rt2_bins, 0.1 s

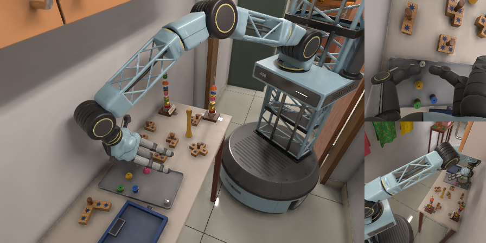R 861 -2 731, -36 -14 -92, -66 74 15, 16, tips 0 -21 158, 30 122 160, 0 18 160, -30 125 157. Base. Camera 1022 551 1357, -42 -65 -63, -84 55 -1

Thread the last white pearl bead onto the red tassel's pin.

0 128 127 128 128 128 128 229 128 128 128 128 128 128 128 128 128 128 128 128 128 128 128
